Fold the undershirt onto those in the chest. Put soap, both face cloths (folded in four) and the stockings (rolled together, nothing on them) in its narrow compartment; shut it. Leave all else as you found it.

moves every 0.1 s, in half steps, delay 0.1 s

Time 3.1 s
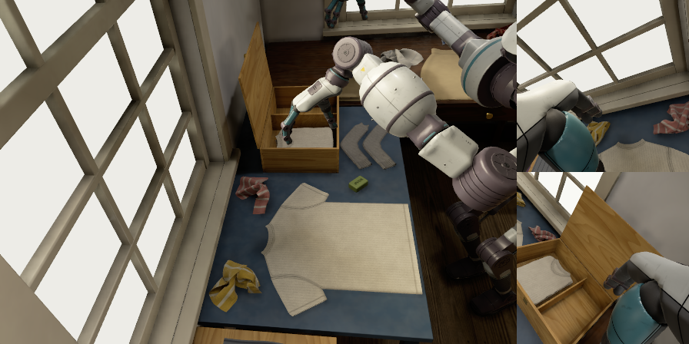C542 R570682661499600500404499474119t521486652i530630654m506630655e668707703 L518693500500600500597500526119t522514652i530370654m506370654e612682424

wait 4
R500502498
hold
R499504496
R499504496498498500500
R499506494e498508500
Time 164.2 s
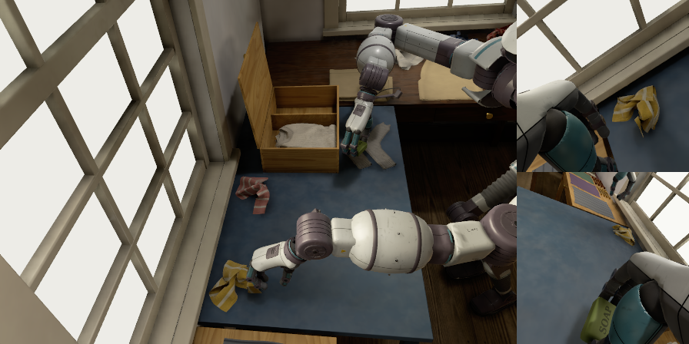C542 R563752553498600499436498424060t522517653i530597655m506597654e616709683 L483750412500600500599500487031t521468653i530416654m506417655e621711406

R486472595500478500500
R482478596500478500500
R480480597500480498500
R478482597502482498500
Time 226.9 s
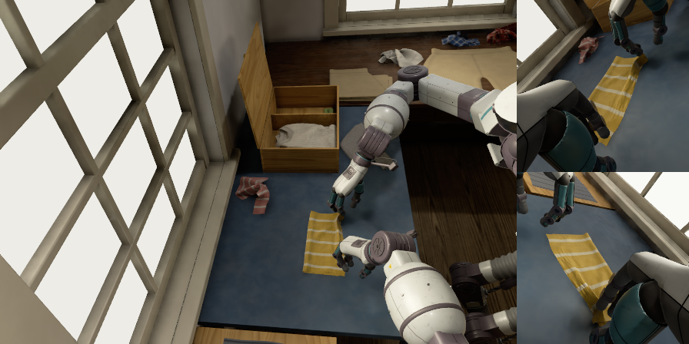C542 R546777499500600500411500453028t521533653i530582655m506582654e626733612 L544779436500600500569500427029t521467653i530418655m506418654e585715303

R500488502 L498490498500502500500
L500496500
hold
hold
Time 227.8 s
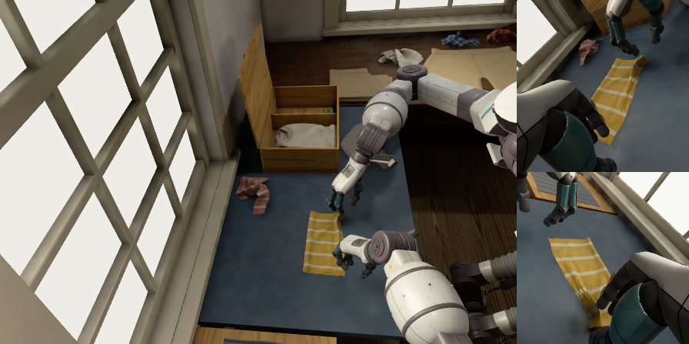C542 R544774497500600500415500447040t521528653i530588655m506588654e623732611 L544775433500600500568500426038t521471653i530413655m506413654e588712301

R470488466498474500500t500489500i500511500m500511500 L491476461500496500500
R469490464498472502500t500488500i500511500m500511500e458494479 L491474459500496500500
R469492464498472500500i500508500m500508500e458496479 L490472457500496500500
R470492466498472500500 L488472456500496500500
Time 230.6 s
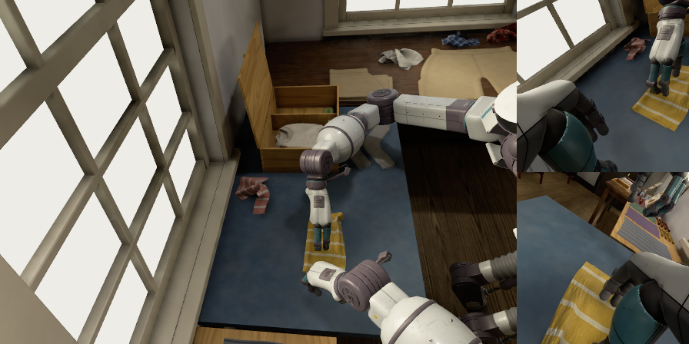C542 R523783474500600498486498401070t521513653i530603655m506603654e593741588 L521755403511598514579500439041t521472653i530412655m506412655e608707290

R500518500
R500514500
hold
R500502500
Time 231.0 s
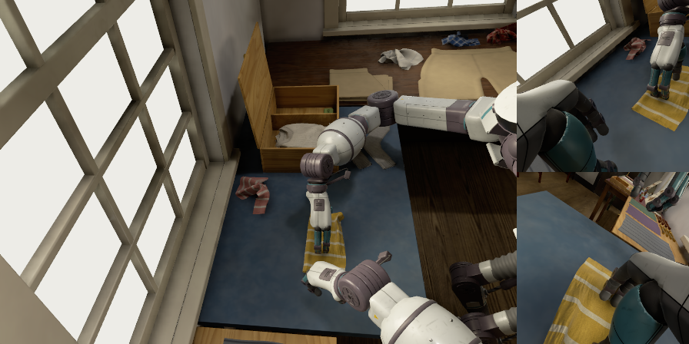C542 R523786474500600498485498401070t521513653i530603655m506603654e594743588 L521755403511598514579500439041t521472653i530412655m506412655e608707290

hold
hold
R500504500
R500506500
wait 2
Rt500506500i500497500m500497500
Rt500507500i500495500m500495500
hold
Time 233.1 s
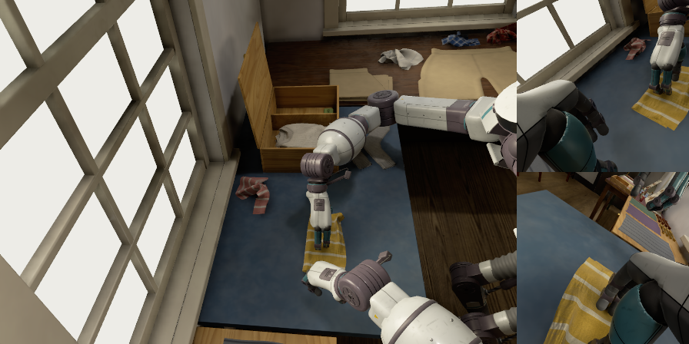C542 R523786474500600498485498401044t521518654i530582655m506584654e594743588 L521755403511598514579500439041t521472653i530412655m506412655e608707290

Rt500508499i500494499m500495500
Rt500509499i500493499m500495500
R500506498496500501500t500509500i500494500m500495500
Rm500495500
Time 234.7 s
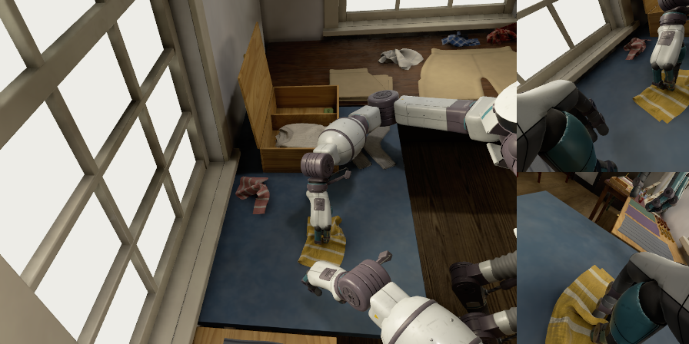C542 R523786474499600497485497401001t521540655i530563655m506561655e594743588 L521755403511598514579500439041t521472653i530412655m506412655e608707290

Rt503528490i499482493m501491495
Rt503531488i499482492
Rm501491495
hold
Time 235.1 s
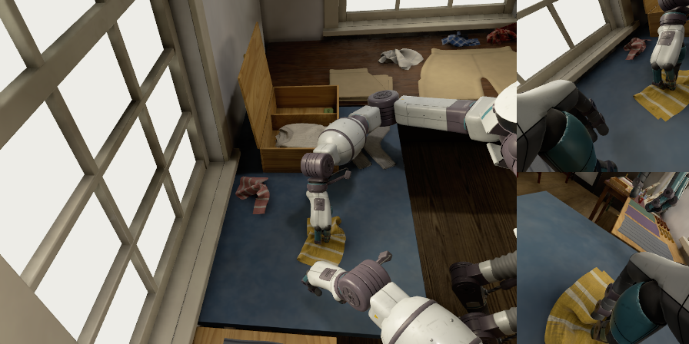C542 R523786474499600497485497401000t521542654i528560654m506561655e594743589 L521755403511598514579500439041t521472653i530412655m506412655e608707290

Rt504530489
hold
hold
R498502500e501494504
R498494500
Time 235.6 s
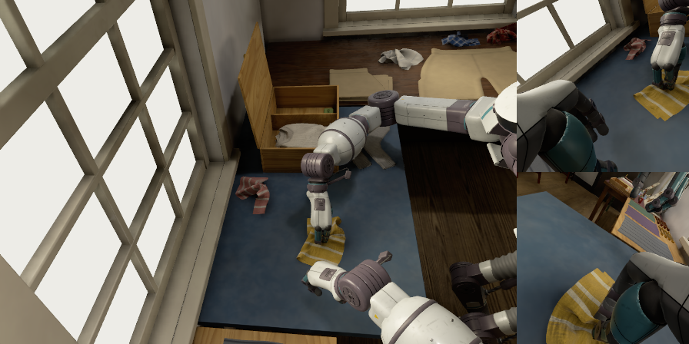C542 R523786474499600496485496401000t520542654i526561654m506561654e594743589 L521755403511598514579500439041t521472653i530412655m506412655e608707290

R498480500
R500468500
R500458500
R500454500
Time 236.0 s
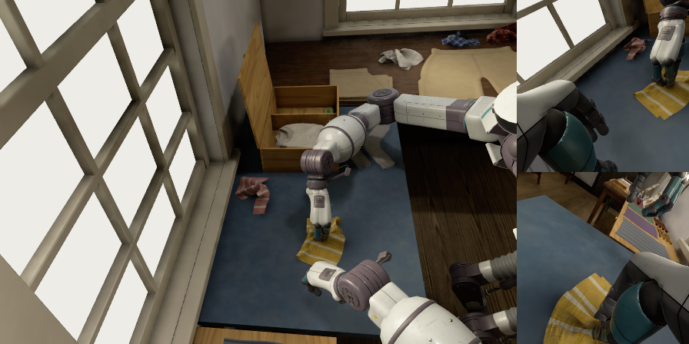C542 R523781474499600496485496401000t520542654i526561654m506560654e594740589 L521755403511598514579500439041t521472653i530412655m506412655e608707290

R498452500502502500500
R498452500
R500452500500506498500e495472505
R500450502500510500500
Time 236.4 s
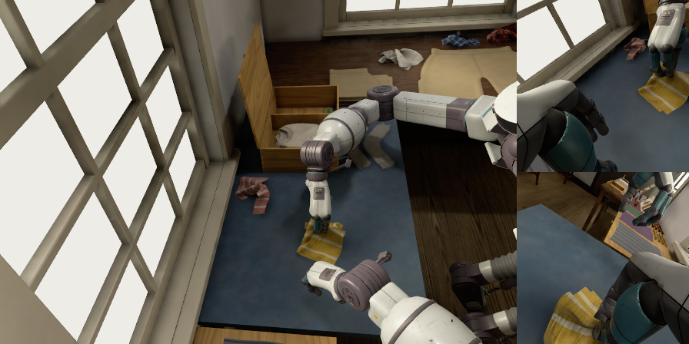C542 R523772474499600497484497401000t520542654i526561654m506560654e593737589 L521755403511598514579500439041t521472653i530412655m506412655e608707290

R500452502500514500500
R500456502500516500500
R500464500500518500500
R500466500500518500500
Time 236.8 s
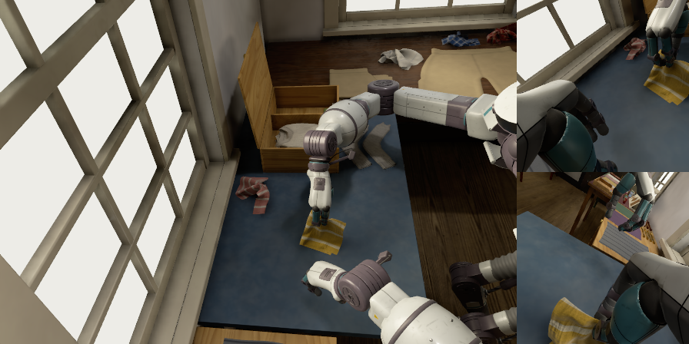C542 R523763474499600497474497403000t520542654i526561654m506560654e593732591 L521755403511598514579500439041t521472653i530412655m506412655e608707290

R500470500500516500500
R498476502500514500500
R500484500500510500500
R500488500500508500500
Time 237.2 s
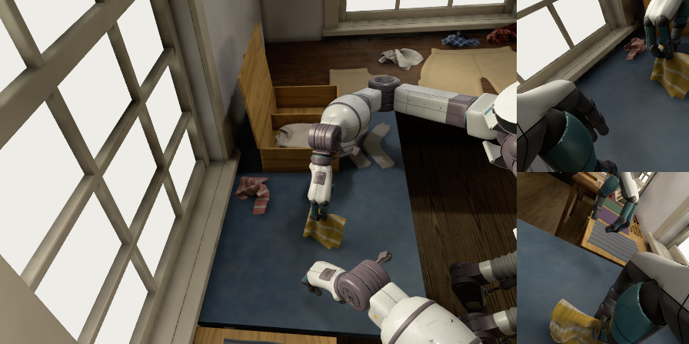C542 R523757474499600497464497407000t520542654i526561654m506560654e593729592 L521755403511598514579500439041t521472653i530412655m506412655e608707290

hold
hold
hold
hold
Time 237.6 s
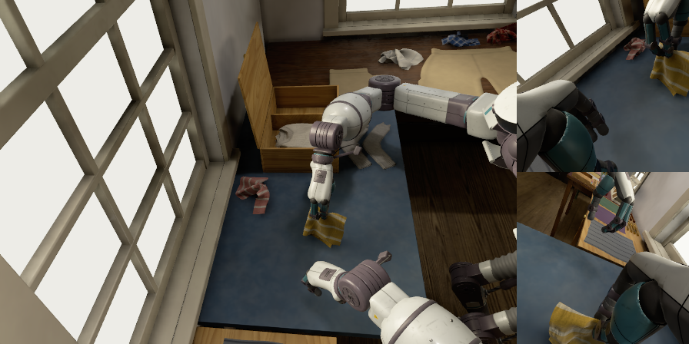C542 R523756474499600497461496408000t520542654i526561654m506560654e593728592 L521755403511598514579500439041t521472653i530412655m506412655e608707290

hold
hold
hold
hold
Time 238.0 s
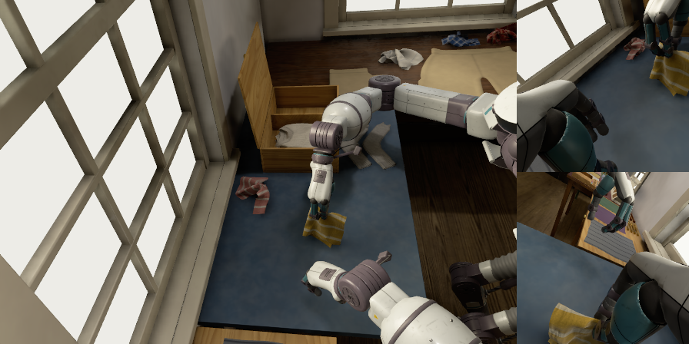C542 R523756474499600497461496408000t520542654i526561654m506560654e593728592 L521755403511598514579500439041t521472653i530412655m506412655e608707290

hold
hold
hold
hold
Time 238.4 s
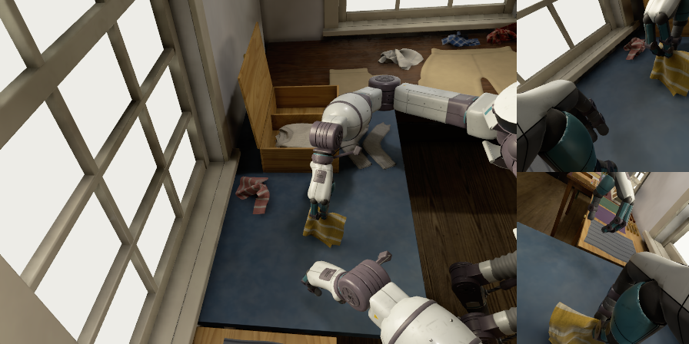C542 R523756474499600497461496408000t520542654i526561654m506560654e593728592 L521755403511598514579500439041t521472653i530412655m506412655e608707290

hold
R500496502
R500486508500504500500
R498470517500508500500e508478510
R496452530500512500500e514468517
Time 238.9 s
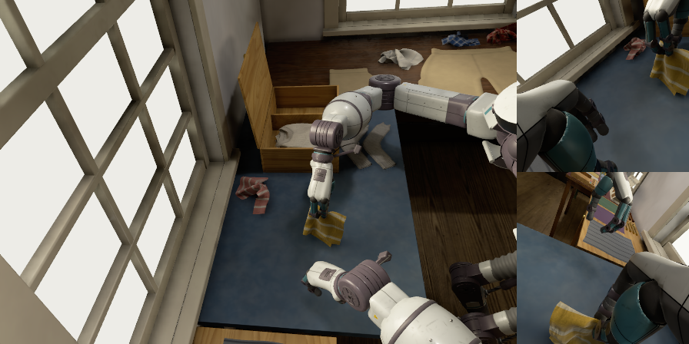C542 R523755475499600497460496408000t520542654i526561654m506560654e593727593 L521755403511598514579500439041t521472653i530412655m506412655e608707290

R496436538500516500500e520460524
R497430550500520500500e524462525
R495424561500524500500
R496432573502526500500
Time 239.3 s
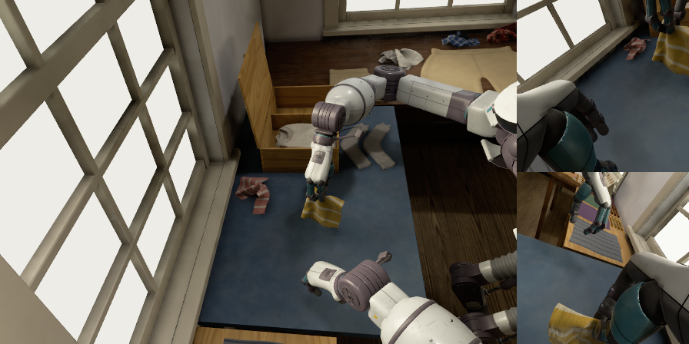C542 R522742484498600497449496414000t520542654i526561654m506560654e597720597 L521755403511598514579500439041t521472653i530412655m506412655e608707290

R496442583502526500500
R493452590500524500500
R494458592500524500500e556476539
R494462593500524500500e555476535
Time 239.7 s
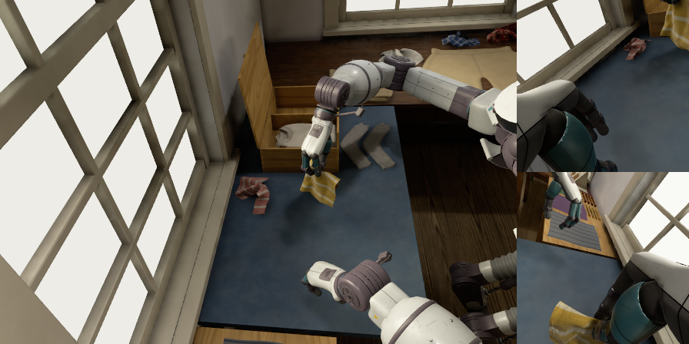C542 R521731500497600497435496424000t520542654i526561654m506560654e606715604 L521755403511598514579500439041t521472653i530412655m506412655e608707290

R495464595500522502500e556480533
R495468595498522502500e558490532
R495474597498520502500e558492530
R493478600498520502500e559490528
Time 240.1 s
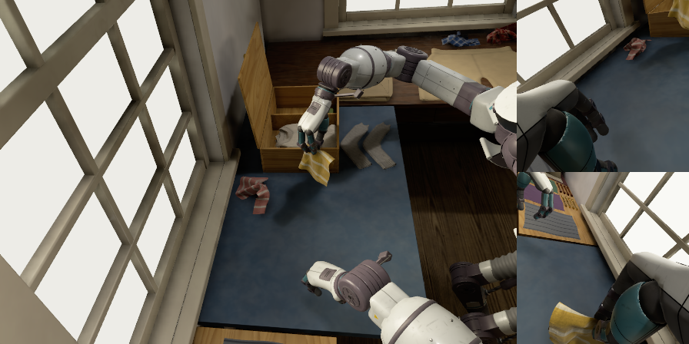C542 R521723522496600496423494437000t520542654i526561654m506560654e621711612 L521755403511598514579500439041t521472653i530412655m506412655e608707290

R493478600500520502500
R495480599500520502500
R495490599498520502500
R492492602498520502500
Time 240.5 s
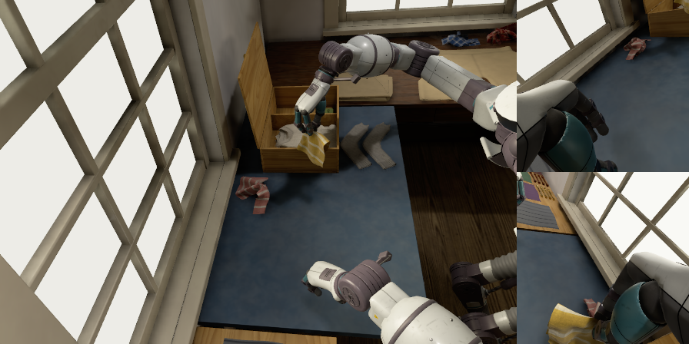C542 R520719539494600496416493446000t520542654i526561654m506560654e629710616 L521755403511598514579500439041t521472653i530412655m506412655e608707290

R492496602498520502500
R492498602500522502500e549496516
R493500600501522504500e548492514
R491500600501520504500
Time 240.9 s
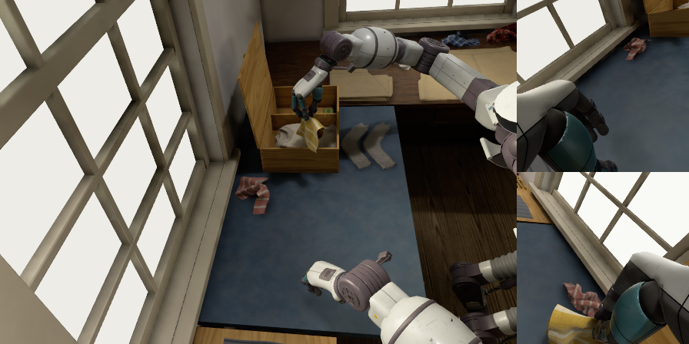C542 R518719560492600496409491459000t520542654i526561654m506560654e640710619 L521755403511598514579500439041t521472653i530412655m506412655e608707290

R491498600499520504500
R492502602499520504500
R492500602501520504500
R491502600501518504500
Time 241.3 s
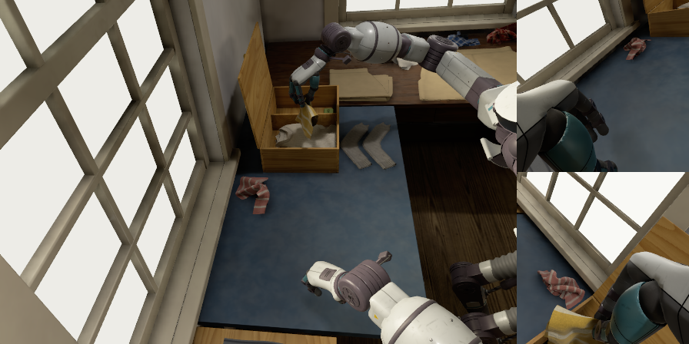C542 R517718580488599496405487472000t520542654i526561654m506560654e648709621 L521755403511598514579500439041t521472653i530412655m506412655e608707290

R491500600501518506500
R490500601499518506500
R490500601499518506500e519496504
R488502601501518506500e515494503
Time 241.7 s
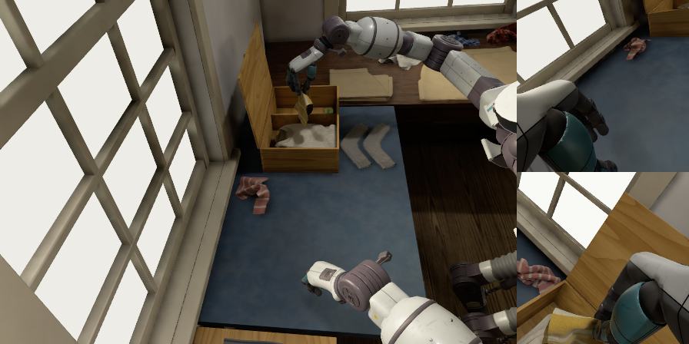C542 R515718601484599497403484484000t520542654i526561654m506560654e653710622 L521755403511598514579500439041t521472653i530412655m506412655e608707290

R487500599501518506500e511496502
R487500597501518506500e504496501
R485502600501518506500
R481506598502516508500
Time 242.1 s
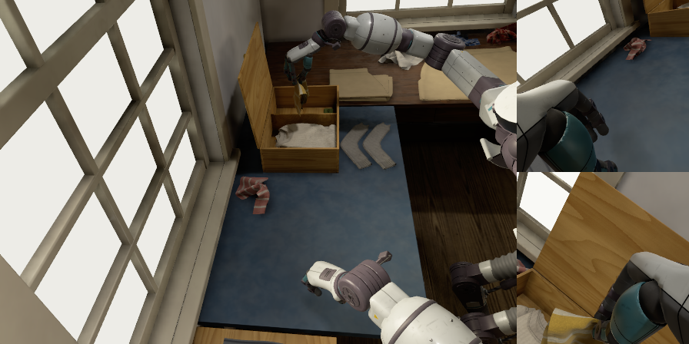C542 R512719624480598499402480498000t520542654i526561654m506560654e655709622 L521755403511598514579500439041t521472653i530412655m506412655e608707290

R478514597502516508500
R478524593502514508500
R477530589501514506500
R477530579501512506500
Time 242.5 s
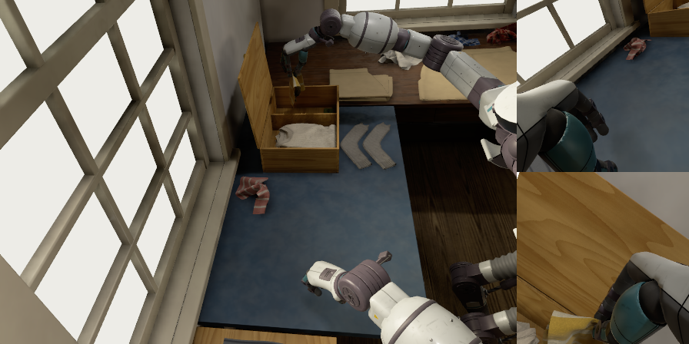C542 R508722641476597501403476506000t520542654i526561654m506560654e653710622 L521755403511598514579500439041t521472653i530412655m506412655e608707290

R480528566503510505500
R484522549503508505500
R488516531
R493508516
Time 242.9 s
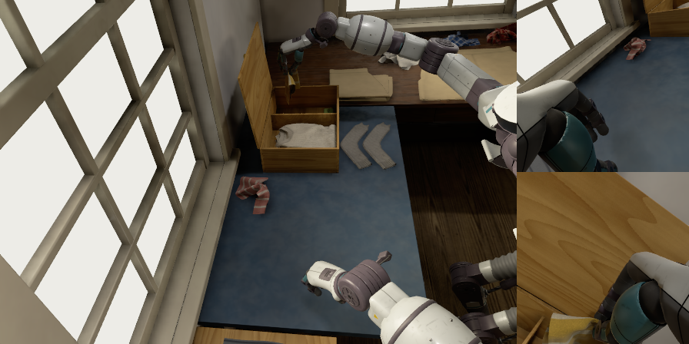C542 R504727653473596503404473512000t520542654i526561654m506560654e649712621 L521755403511598514579500439041t521472653i530412655m506412655e608707290

hold
hold
hold
hold
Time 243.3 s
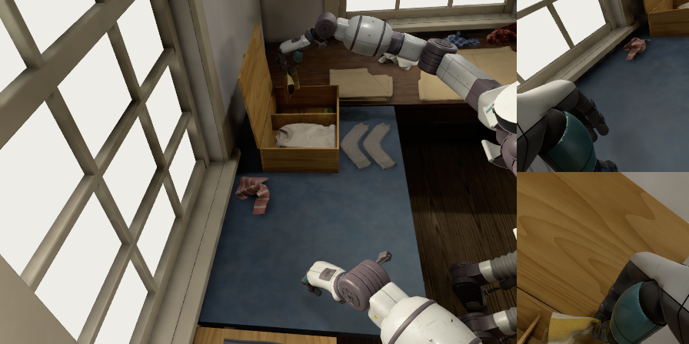C542 R504727654473596504405473512000t520542654i526561654m506560654e648712621 L521755403511598514579500439041t521472653i530412655m506412655e608707290

R500502500500502500500
hold
R500500500
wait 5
R498506498501500504500
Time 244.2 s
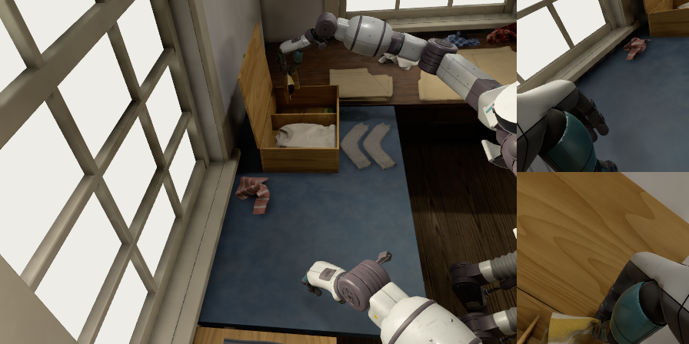C542 R504727654473596504405473513000t520542654i526561654m506560654e649712621 L521755403511598514579500439041t521472653i530412655m506412655e608707290

R493514497501500506500
R489524498502500510500
R485530497501500512500
R483538496501500514500e513506503
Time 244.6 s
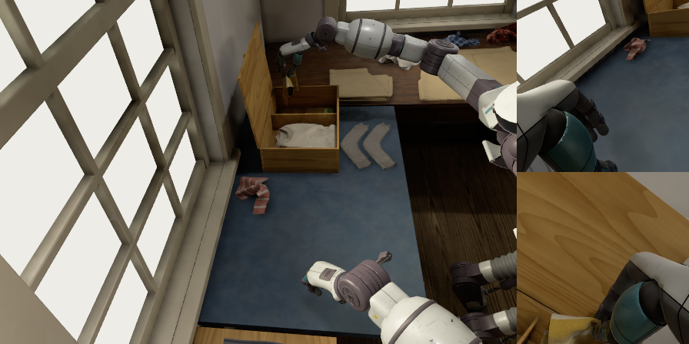C542 R502730654468595505406468513000t520542654i526561654m506560654e650713622 L521755403511598514579500439041t521472653i530412655m506412655e608707290

R481540496501500514500
R481542498501500514500
R482544500501500514500
R484544502501500514500
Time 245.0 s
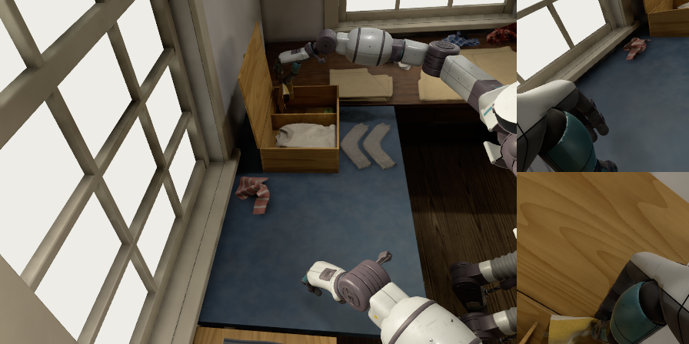C542 R498738654460591505410459513000t520542654i526561654m506560654e652715622 L521755403511598514579500439041t521472653i530412655m506412655e608707290

R484544502503500514500
R484544503503500512500
R484544502502500510500
R486538501500500510500
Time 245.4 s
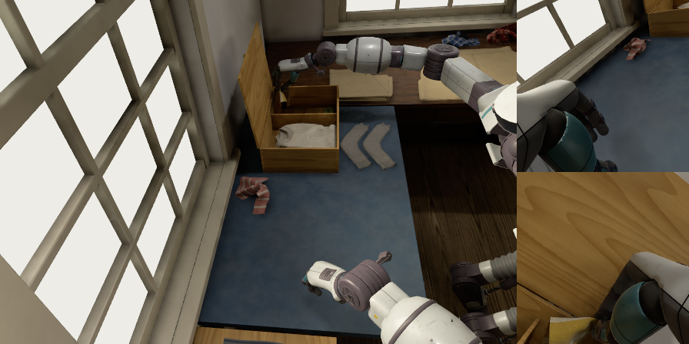C542 R494747654452587507413452512000t520542654i526561654m506560654e653719622 L521755403511598514579500439041t521472653i530412655m506412655e608707290

R488532501500500508500
R492524502501500506500
R494518501
R498510500500500502500
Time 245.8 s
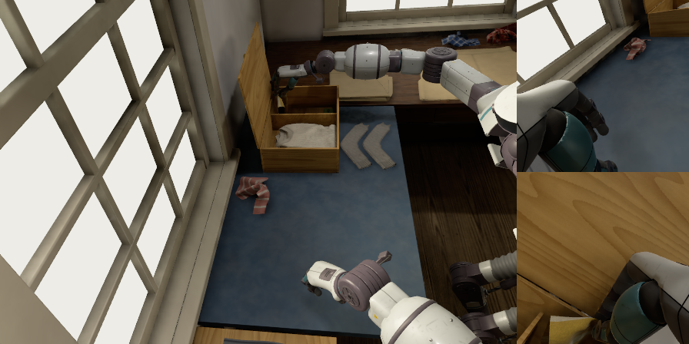C542 R492753655448585507416447511000t520542654i526561654m506560654e652722621 L521755403511598514579500439041t521472653i530412655m506412655e608707290

hold
hold
hold
hold
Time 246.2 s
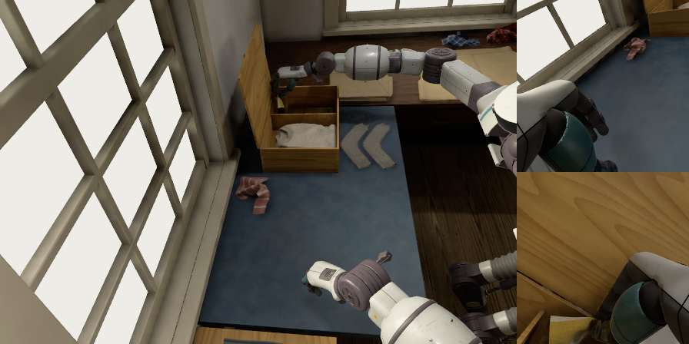C542 R491754655447585507416447511000t520542654i526561654m506560654e652722621 L521755403511598514579500439041t521472653i530412655m506412655e608707290

hold
R500506500
R502512500
R504522499
R506526499
R510532500
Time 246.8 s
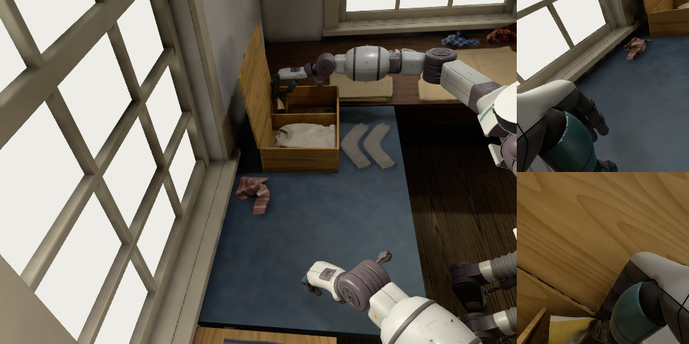C542 R492756654447585507416447511000t520542654i526561654m506560654e652722621 L521755403511598514579500439041t521472653i530412655m506412655e608707290

R512534499e511498502
R516534498500500498500
R518530498499500494500
R522530499498500492500
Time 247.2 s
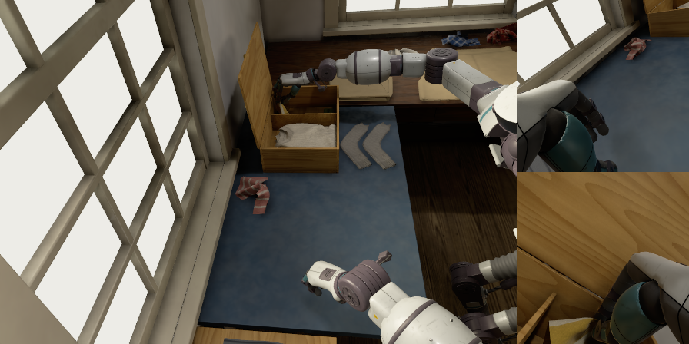C542 R494762654448585507416447512000t520542654i526561654m506560654e654723621 L521755403511598514579500439041t521472653i530412655m506412655e608707290

R522528499500500490500
R526526498500500490500
R526524496498500490500
R528522498497500488500
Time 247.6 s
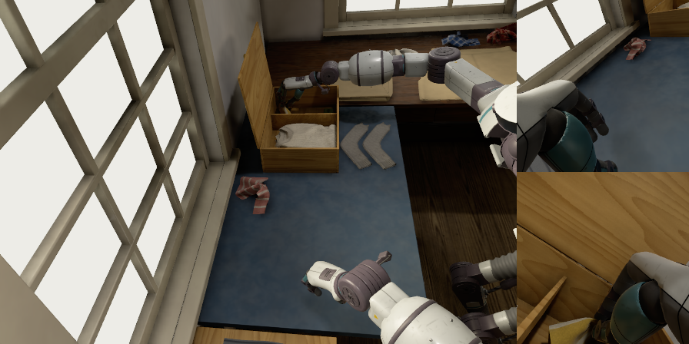C542 R499768654453588507413452512000t520542654i526561654m506560654e657722622 L521755403511598514579500439041t521472653i530412655m506412655e608707290

R530520497497500488500
R530516497499500488500
R532516497499500488500
R530514497499500488500
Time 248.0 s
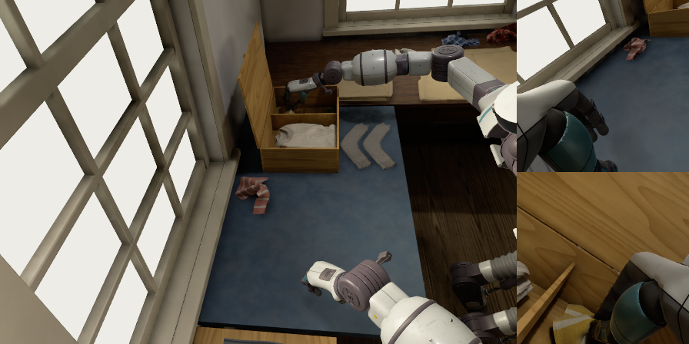C542 R505773653460591506409459513000t520542654i526561654m506560654e660721622 L521755403511598514579500439041t521472653i530412655m506412655e608707290

R533516499497500486500
R530516497497500486500
R528518498497500486500
R524516499499500488500
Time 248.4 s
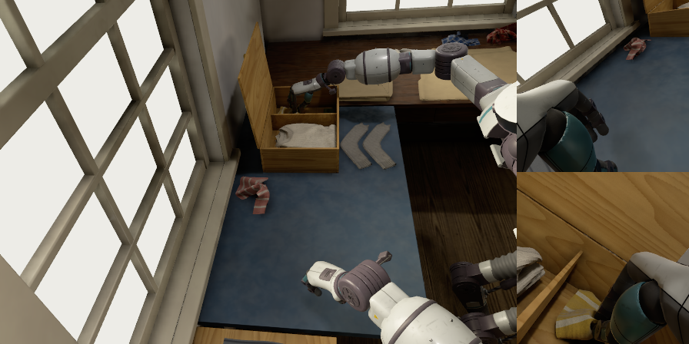C542 R512776653468595505406468513000t520542654i526561654m506560654e663719623 L521755403511598514579500439041t521472653i530412655m506412655e608707290

R520512500500500490500
R516508498498498492500
R512506499499500494500
hold
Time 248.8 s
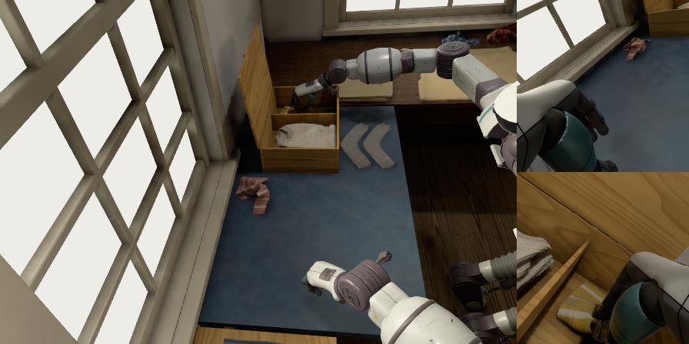C542 R516779652475597503404475513000t520542654i526561654m506560654e665718623 L521755403511598514579500439041t521472653i530412655m506412655e608707290

hold
hold
hold
R502502500499500494500
R502504500498500490500
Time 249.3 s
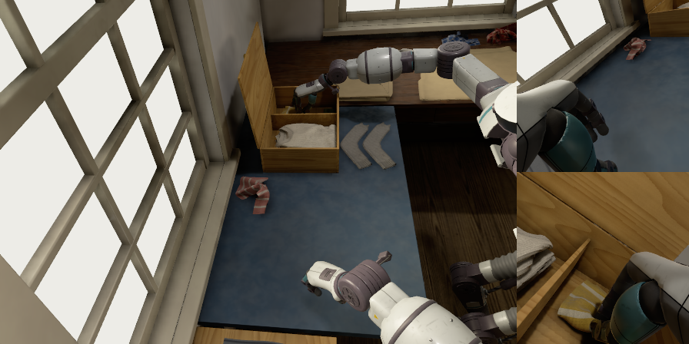C542 R517779652476597504404476513000t520542654i526561654m506560654e665718623 L521755403511598514579500439041t521472653i530412655m506412655e608707290

R502506498498500484500
R502508498498498480500
R502508498498500482500
R502508500499500486500
